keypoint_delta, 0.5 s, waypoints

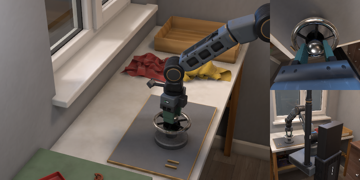R 127 899 1268, 0 100 1, 51 0 86, 44. Base. Camera 1018, 0 53 85, 100 1 0

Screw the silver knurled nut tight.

R500500500495500519505500480 B500500500
